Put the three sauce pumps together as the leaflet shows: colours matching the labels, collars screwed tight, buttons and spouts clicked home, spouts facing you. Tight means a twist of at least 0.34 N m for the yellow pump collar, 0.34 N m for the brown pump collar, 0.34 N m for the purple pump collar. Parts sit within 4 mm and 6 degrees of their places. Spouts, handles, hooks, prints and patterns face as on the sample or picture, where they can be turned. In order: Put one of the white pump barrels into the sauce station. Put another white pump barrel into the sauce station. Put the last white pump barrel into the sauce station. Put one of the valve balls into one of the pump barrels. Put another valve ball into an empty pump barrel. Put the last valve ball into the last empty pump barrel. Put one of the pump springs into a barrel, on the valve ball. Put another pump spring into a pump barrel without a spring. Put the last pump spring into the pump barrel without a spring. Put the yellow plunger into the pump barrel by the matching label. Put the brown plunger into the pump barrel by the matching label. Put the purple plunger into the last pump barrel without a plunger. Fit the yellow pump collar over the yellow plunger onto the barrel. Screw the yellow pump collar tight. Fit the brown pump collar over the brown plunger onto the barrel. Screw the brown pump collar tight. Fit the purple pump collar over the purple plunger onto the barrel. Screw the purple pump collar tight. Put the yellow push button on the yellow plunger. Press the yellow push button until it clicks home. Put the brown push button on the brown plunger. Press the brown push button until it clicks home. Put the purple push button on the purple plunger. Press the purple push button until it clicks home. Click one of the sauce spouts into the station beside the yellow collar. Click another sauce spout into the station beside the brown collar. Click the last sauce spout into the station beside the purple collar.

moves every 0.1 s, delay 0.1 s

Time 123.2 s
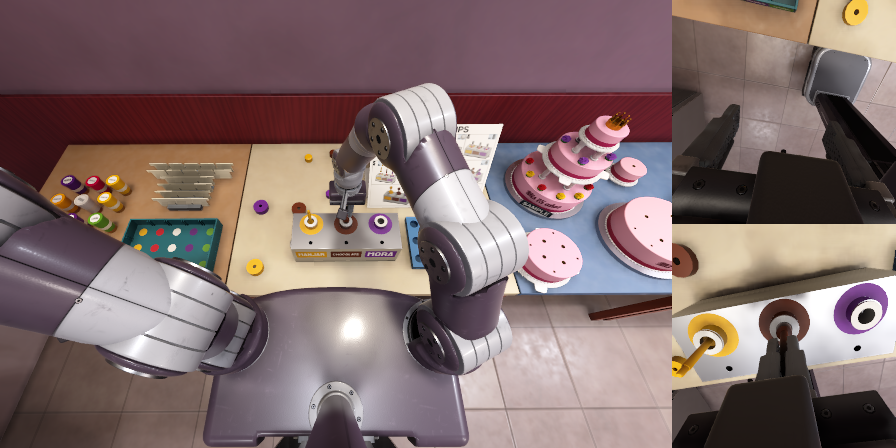C561 R505676355500600500600500500009e521561319 L393643287500600500600500499094e437534271 E500562

R502521499
R502518499
hold
R501507499
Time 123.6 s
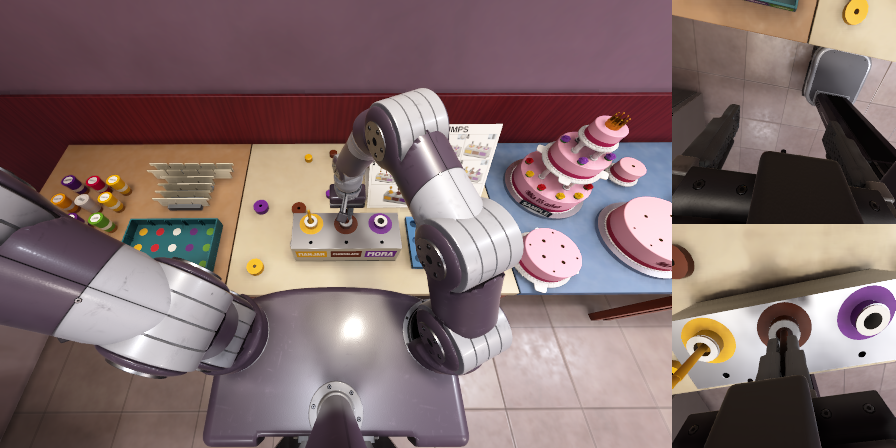C561 R505680355500600501600500500009e521564321 L394643287500600500600500499094e437534271 E500562

hold
R501506499500502500500
R501506499500510500500
R501506499500521500500
R501505499500533500500
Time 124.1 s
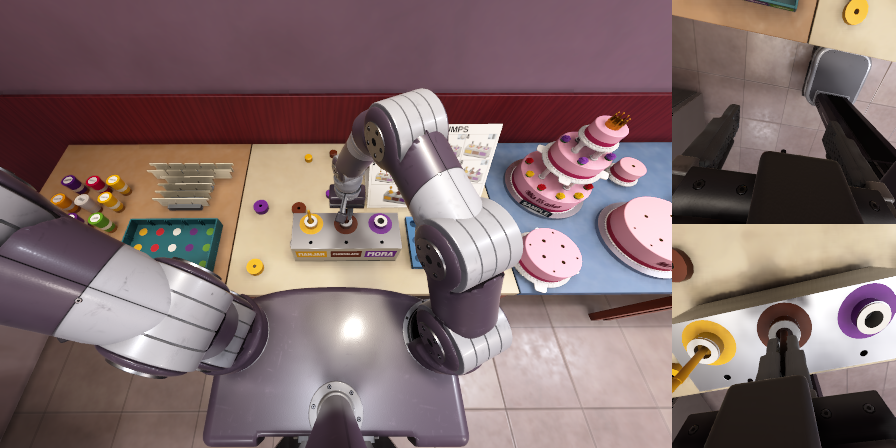C561 R505680355500600501600500490009e520564321 L393643287500600500600500499094e437534271 E500562

R502505499500540500500
R502505499500537501500
R502505499500529501500
R502504499500516500500
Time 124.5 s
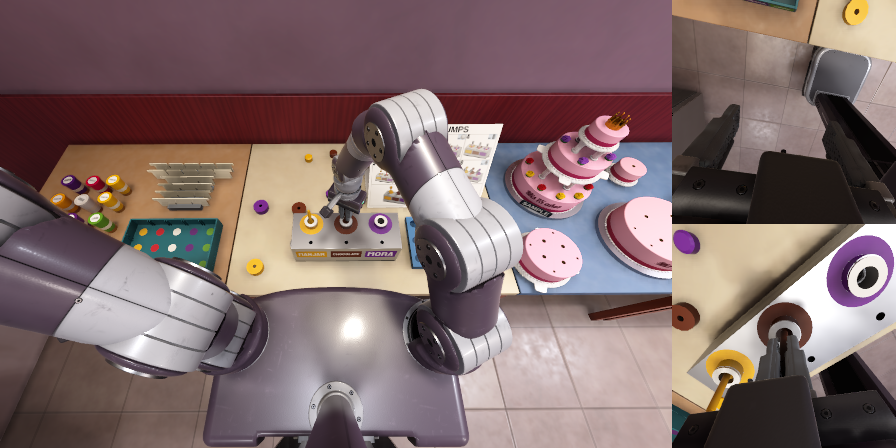C561 R505680355500600501582501443009e521564321 L393643287500600500600500499094e437534271 E500562

hold
R501504499
R501504499499501500500
hold
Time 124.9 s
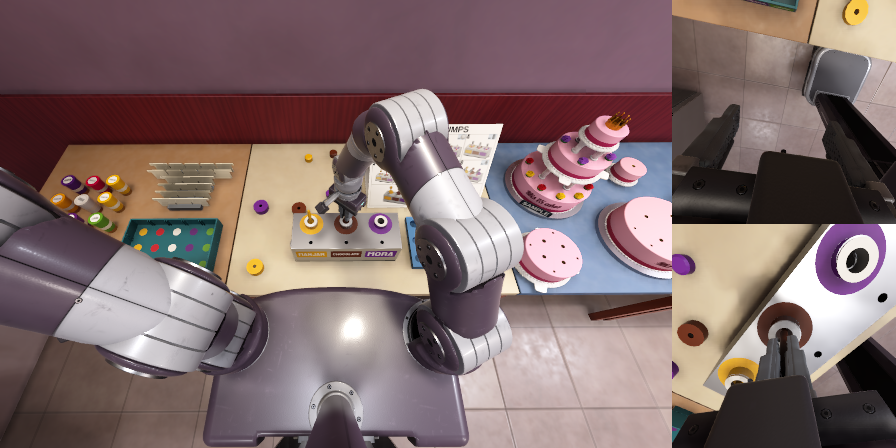C561 R505680355500600501577500436009e520564321 L393643287500600500600500499094e437534271 E500562

hold
R501504499500490500500
R501504499500479500500
R501504499500467500500
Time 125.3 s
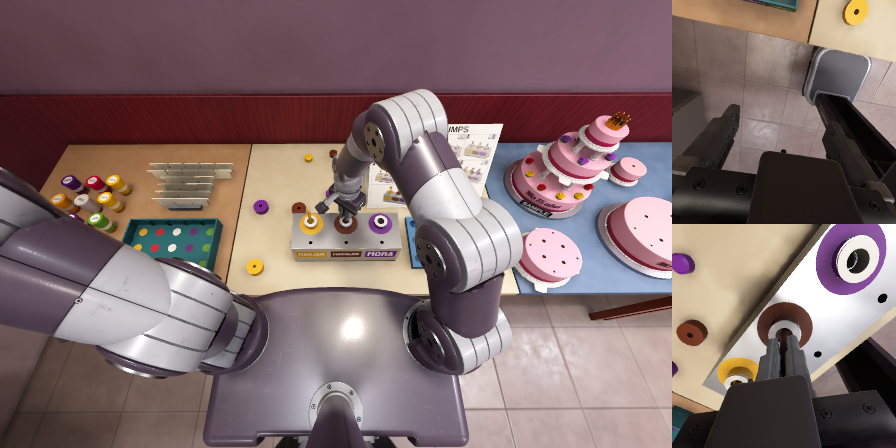C561 R505680355500600501582500443009e520564321 L393643287500600500600500499094e437534271 E500562

R502504499499460500500
R501504499499462500500
R501504499499471500500
R501504499500484500500
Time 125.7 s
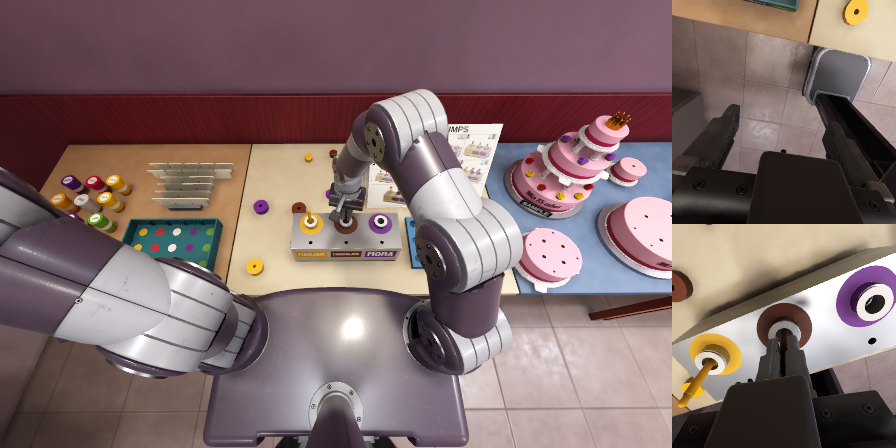C561 R505680355500600501600500490009e520564321 L393643287500600500600500499094e437534271 E500562

R501504499500494500500
hold
hold
R501504499499500500512
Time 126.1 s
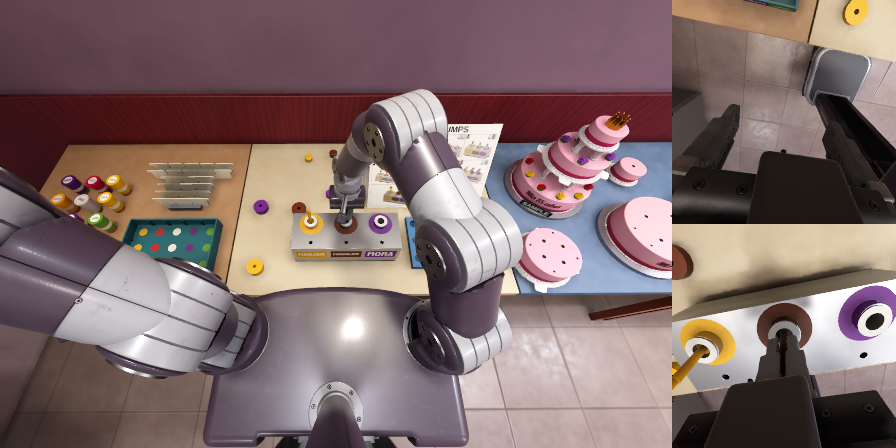C561 R505680355500600501600500499009e520564321 L393643287500600500600500499094e437534271 E500562

hold
R501502500
hold
R501493499
